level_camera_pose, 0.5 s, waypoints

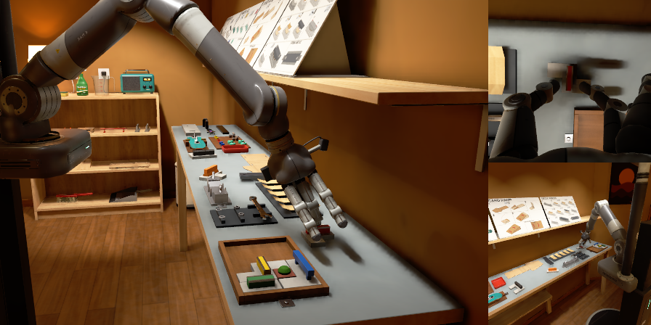R 158 356 971, 41 91 8, 19 0 -98, 35, tips 0 -31 176, 30 125 157, 0 28 178, -30 124 157. Base. Camera 419, 0 24 97, 100 -1 0
R540589493541591508519500402035t500500500i500500500m500500500r500500500 B500500500

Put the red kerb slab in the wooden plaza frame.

R543595493541591508519500402020t500508500m500491500 B500500501
